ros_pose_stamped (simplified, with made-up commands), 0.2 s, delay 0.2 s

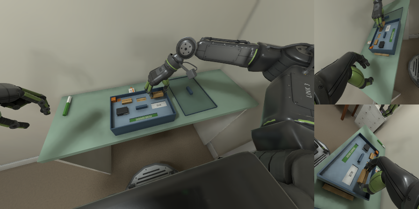R 437 -117 902, 10 -2 -99, 1 100 -1, 45, tips 15 16 124, 23 76 125, 6 76 125, -10 42 56, -22 42 51. L 340 280 1003, 0 -1 -100, -72 69 -1, 37, tips 15 -21 124, 24 -73 125, 6 -73 125, -10 -40 66, -22 -39 60. Base. Head -15 52. Camera 94 -19 1262, 60 -17 -79, -27 -96 0
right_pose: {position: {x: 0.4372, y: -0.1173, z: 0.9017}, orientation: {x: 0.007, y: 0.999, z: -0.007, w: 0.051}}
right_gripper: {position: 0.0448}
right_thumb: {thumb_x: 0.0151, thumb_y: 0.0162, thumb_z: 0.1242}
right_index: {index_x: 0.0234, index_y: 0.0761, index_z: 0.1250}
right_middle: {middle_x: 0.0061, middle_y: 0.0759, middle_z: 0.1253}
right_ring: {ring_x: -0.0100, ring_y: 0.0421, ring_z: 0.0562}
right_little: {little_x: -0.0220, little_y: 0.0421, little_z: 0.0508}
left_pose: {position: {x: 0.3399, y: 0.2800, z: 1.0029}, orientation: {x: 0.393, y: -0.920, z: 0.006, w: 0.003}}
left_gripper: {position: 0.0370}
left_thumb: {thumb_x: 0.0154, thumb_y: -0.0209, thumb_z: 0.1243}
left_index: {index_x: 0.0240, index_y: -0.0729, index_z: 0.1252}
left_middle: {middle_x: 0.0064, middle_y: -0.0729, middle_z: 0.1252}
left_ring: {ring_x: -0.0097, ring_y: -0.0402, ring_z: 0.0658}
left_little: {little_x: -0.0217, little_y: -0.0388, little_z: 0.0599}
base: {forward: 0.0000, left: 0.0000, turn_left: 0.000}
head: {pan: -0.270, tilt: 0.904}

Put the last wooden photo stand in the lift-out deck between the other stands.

right_pose: {position: {x: 0.4560, y: -0.0456, z: 0.8842}, orientation: {x: 0.005, y: 0.999, z: -0.005, w: 0.054}}
right_gripper: {position: 0.0303}
right_thumb: {thumb_x: 0.0161, thumb_y: 0.0353, thumb_z: 0.1204}
right_index: {index_x: 0.0225, index_y: 0.0667, index_z: 0.1234}
right_middle: {middle_x: 0.0065, middle_y: 0.0655, middle_z: 0.1222}
right_ring: {ring_x: -0.0105, ring_y: 0.0415, ring_z: 0.0569}
right_little: {little_x: -0.0217, little_y: 0.0421, little_z: 0.0507}
left_pose: {position: {x: 0.3403, y: 0.2809, z: 1.0024}, orientation: {x: 0.393, y: -0.920, z: 0.007, w: 0.004}}
left_gripper: {position: 0.0368}
left_thumb: {thumb_x: 0.0155, thumb_y: -0.0211, thumb_z: 0.1243}
left_ring: {ring_x: -0.0097, ring_y: -0.0403, ring_z: 0.0659}
left_little: {little_x: -0.0216, little_y: -0.0388, little_z: 0.0599}
base: {forward: 0.0000, left: -0.0001, turn_left: 0.000}
